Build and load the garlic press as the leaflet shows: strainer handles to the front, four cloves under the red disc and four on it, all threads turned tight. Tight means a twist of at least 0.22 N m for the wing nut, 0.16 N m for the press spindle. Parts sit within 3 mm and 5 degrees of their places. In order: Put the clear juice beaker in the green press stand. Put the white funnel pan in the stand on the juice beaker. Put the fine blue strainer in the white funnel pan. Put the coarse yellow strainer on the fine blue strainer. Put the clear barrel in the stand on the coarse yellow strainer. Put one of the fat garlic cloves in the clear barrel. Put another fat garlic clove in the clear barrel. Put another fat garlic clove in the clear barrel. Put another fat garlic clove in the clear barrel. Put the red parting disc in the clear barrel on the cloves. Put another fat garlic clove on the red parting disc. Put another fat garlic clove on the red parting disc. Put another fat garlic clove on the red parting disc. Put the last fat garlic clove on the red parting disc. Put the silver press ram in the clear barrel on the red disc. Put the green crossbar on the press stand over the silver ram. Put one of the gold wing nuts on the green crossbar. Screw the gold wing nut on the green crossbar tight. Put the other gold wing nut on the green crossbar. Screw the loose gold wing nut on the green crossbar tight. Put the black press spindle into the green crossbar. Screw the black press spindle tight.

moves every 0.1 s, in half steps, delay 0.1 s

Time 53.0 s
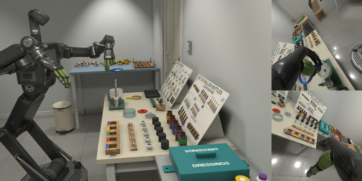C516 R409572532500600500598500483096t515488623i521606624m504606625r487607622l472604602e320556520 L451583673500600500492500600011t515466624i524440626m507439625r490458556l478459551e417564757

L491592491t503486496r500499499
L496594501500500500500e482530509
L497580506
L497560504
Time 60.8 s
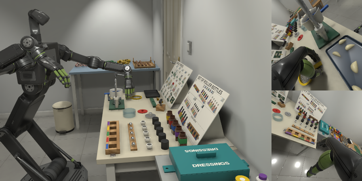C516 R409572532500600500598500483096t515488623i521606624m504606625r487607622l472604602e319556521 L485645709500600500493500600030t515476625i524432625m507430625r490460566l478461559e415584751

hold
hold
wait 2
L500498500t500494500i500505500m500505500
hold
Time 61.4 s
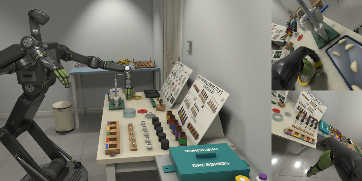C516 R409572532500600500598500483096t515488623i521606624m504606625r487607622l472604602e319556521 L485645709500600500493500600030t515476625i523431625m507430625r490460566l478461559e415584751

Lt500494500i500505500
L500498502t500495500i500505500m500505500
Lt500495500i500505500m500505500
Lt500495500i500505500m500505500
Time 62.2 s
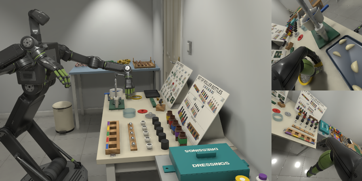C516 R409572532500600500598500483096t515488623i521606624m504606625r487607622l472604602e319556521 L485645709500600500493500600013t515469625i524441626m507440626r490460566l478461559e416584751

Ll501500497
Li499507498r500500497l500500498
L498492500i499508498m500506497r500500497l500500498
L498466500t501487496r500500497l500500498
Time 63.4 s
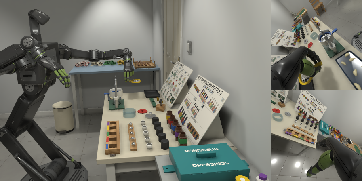C516 R409572533500600500598500483096t515488623i521606624m504606625r487607622l472604602e319556521 L484608708500600500493500600011t515466624i524440626m506439625r491459557l478459552e416570757

L445406439
L431422423
L422436413498500502500
L417446406e504484499
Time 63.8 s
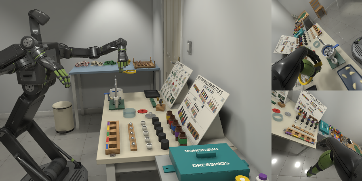C516 R409572533500600500598500483096t515488623i521606624m504606625r487607622l472604602e319556521 L473588695500600501493499600011t515466624i524440626m506439625r490458556l478458551e416565759

L417458406
L422490415
L430524429
L453558452
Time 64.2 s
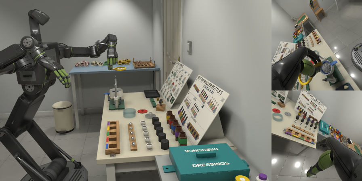C516 R409572532500600500598500483096t515488623i521606624m504606625r487607622l472604602e319556521 L455581676500600501493499600011t515466624i524440626m506439625r490458556l478458551e418563757

L473582476
L487594494
L494594501500500500500
L497580504
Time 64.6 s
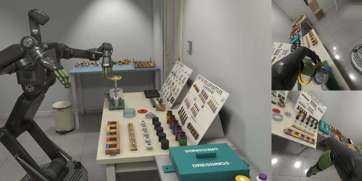C516 R409572532500600501598500483096t515488623i521606624m504606625r487607622l472604602e319556521 L449597668500600500493500600011t515466624i524440626m506439625r490458556l478458551e416570757

L497560504
L497532504
hold
hold
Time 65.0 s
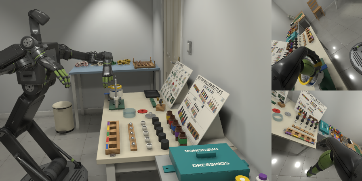C516 R409572532500600500598500483096t515488623i521606624m504606625r487607622l472604602e319556521 L449610669499600500493500600011t515466624i524440626m506439625r490458556l478458551e413575758

hold
hold
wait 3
L499512506498498500500
L501526508496496501500e488504510
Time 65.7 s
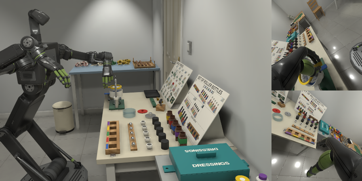C516 R409572532500600500598500483096t515488623i521606624m504606625r487607622l472604602e319556521 L449611669500600500493500600011t515466624i524440626m506439625r490458556l478458551e413575758

L499530506
L497524504
L498522502
L498520502t501490497i499506498m500505498
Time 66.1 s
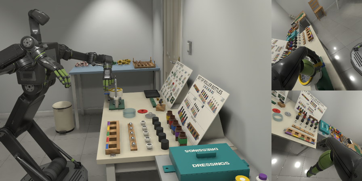C516 R409572532500600500598500483096t515488623i521606624m504606625r487607622l472604602e319556521 L449617669499600498491502600011t515466624i524440626m506439625r490458556l478458551e411576759

L498512502t500497499i500502499m500502499
Lt500501500i500499500m500499500
Lt500503500i500496500m500497500
Lt500504500i500495500m500495500
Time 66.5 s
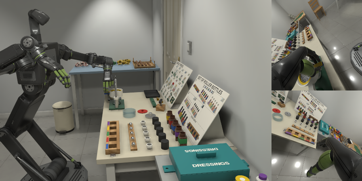C516 R409572532500600500598500483096t515488623i521606624m504606625r487607622l472604602e319556521 L449619669499600498491502600014t515468624i524439625m507438625r490458556l478458551e411578759

Lt500507500i500492500m500492500r500500503l501502503
Li500495500m500496500r500501504l501503504
Lr500502507l500501504
L498496502r500500504l500501502
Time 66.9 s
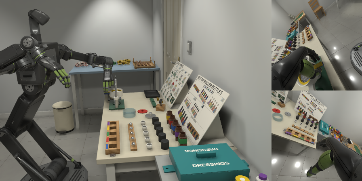C516 R409572532500600500598500483096t515488623i521606624m504606625r487607622l472604602e319556521 L449619669499600498491502600028t514474624i524432625m507431625r490458559l479460554e411578759

L500474502r500500504l500500502
L500450502r500500502
L498444500r500500502l500500502
L498452500r500500502
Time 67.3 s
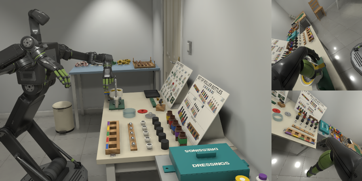C516 R409572532500600500598500483096t515488623i521606624m504606625r487607622l472604602e319556521 L449613669499600498491502600028t514475624i524432625m507432625r490459564l478460556e412576759

L498472502l501500502
L498488502r500501501
Lr500501501
Ll500500501
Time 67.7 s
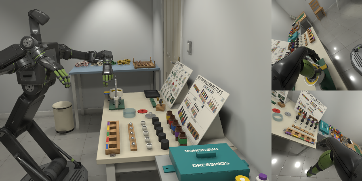C516 R409572532500600500598500483096t515488623i521606624m504606625r487607622l472604602e319556521 L449608669499600498491501600028t514475624i524432625m507432625r490459566l479460558e413574759

hold
B499493500
B499481500
B498468500
B497458499
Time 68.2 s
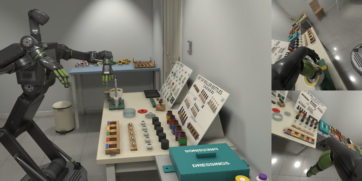C516 R409572531500600500598500483096t515488623i521606624m504606625r487607622l472604602e319556517 L448608668499600498491502600028t514475624i524432625m507432625r490460566l478460559e412574756

B496451499
B496448500
B496449500
B497454499
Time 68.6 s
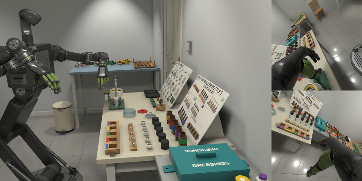C516 R403573509500600501598500482096t515488623i521606624m504606625r487607622l472604602e313556498 L443608645499600499491501600028t514475624i524432625m507432625r490460566l478460559e407574736

B498463499
B498475500
B499488500
L500500510
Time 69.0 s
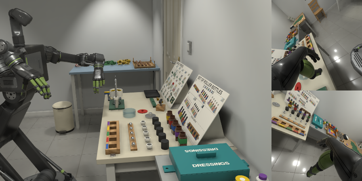C516 R399573492500600501598500482096t515488623i521606624m504606625r487607622l472604602e309556481 L439608629499600499491501600028t514475624i524432625m507432625r490460566l478460559e403574720

hold
hold
hold
hold
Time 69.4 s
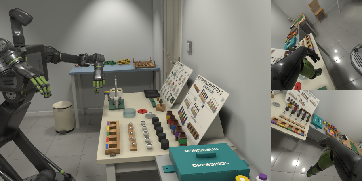C516 R399572494500600500598500482096t515488623i521606624m504606625r487607622l472604602e309556481 L439608630499600498491502600028t514475624i524432625m507432625r490460566l478460559e403574719

hold
hold
hold
L524504502500490500500t501502500i500497500m500497500
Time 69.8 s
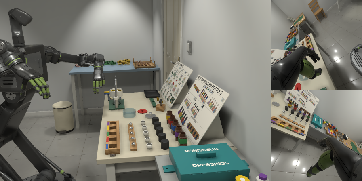C516 R399572492500600501598500482096t515488623i521606624m504606625r487607622l472604602e309556481 L439608629499600499491501600028t514475624i524432625m507432625r490460566l478460559e403574719

L551510496500478500500t501514500i500486500m500485500
L578514490500468500500t500526500i500474500m500475501
L599518487502460498500t500529500i500469500m500470501
L611522487502454498500m500478500
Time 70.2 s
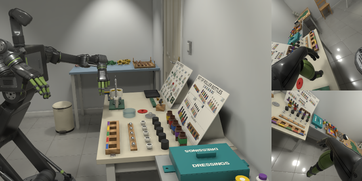C516 R399572493500600500598500482096t515488623i521606624m504606625r487607622l472604602e309556481 L449610628499600498477501597054t515487625i524418626m507418625r490460566l478460559e406575715

L615522487502454498500t500512499
L615520487502452498500
L613520487503452496500e536498435
L607524488503456496500e535494432
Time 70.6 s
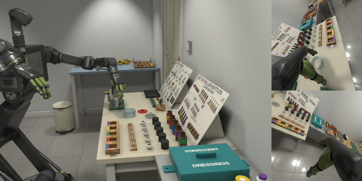C516 R399572492500600500598500482096t515488623i521606624m504606625r487607622l472604602e309556481 L474615624498600499445500584096t515509624i524398626m507397626r490460566l478460559e414577703

L595530490501462496500
L559536495501474496500
L524536500501488496500
L506524503500496498500
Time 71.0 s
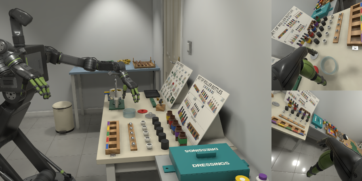C516 R399572492500600500598500482096t515488623i521606624m504606625r487607622l472604602e309556481 L494621621499600500425499566096t515510624i524398626m507396625r490460566l478460559e420577690

hold
hold
hold
L486516488
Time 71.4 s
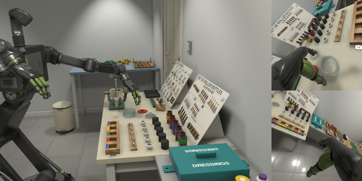C516 R399572493500600500598500482096t515488623i521606624m504606625r487607622l472604602e309556481 L494625622500600500424500565096t515510624i524398626m507396625r490460566l478460559e420579689

L473536476
L477544480
L487544492
L494542499
